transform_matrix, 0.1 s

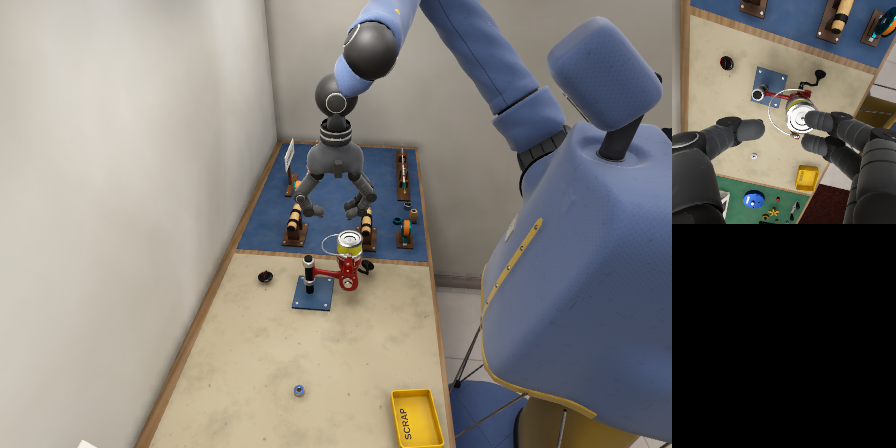R 530 30 251, 1 0 -100, -92 -40 -1, 43, tips 0 -33 158, 15 32 161, -15 32 160. Camera 327 718 781, 22 -76 -61, -96 -28 0
matrix: 0.399 -0.917 0.013 0.530 -0.917 -0.399 -0.001 0.030 0.006 -0.012 -1.000 0.251; gripper: 0.043; thumb: 0.000 -0.033 0.158; index: 0.015 0.032 0.161; middle: -0.015 0.032 0.160

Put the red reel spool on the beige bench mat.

matrix: 0.267 -0.964 -0.005 0.497 -0.964 -0.267 -0.005 0.030 0.004 0.006 -1.000 0.249; thumb: 0.000 -0.033 0.159; index: 0.015 0.032 0.160
